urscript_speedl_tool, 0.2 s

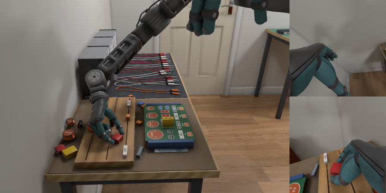R -101 475 643, 62 71 -34, -46 -2 -89, 26, tips 15 19 124, 15 75 125, 7 44 74, -10 40 66. L 118 55 339, 0 100 0, 90 0 43, 96, tips 15 12 123, 21 -106 124, 4 -106 125, -13 -107 122. Base. Camera 514, 0 45 89, 100 1 0

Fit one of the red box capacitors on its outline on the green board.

speedl(in_tool([0.000, 0.000, 0.000, 0.00, 0.00, 0.00]), a=5) # right
rq_move(204) # right
set_thumb([-0.001, 0.024, 0.000]) # right
set_index([0.000, -0.024, 0.000]) # right
set_middle([0.000, 0.000, 0.000]) # right
set_ring([0.000, 0.000, 0.000]) # right
speedl(in_tool([0.000, 0.000, 0.000, 0.00, 0.00, 0.00]), a=5) # left
rq_move(0) # left
set_thumb([0.000, 0.000, 0.000]) # left
set_index([0.000, 0.000, 0.000]) # left
set_middle([0.000, 0.000, 0.000]) # left
set_ring([0.000, 0.000, 0.000]) # left
set_base([0.000, 0.000, 0.00])
